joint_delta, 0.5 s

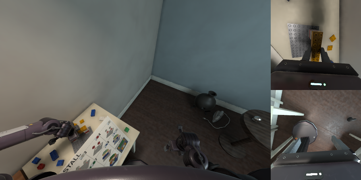R joints -42 -7 8 130 -5 -88 -6, 242 -250 117, 0 0 -100, 0 -100 0, 110. L joints 48 80 -93 107 -37 -32 52, 362 422 90, 23 18 -96, 76 58 29, 33. Torso joints 946. Base. Camera 131 1 805, 67 -1 -75, -2 -100 0

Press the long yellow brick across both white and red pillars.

R502505496499501497505500 L490482495476518503491488 B500500500
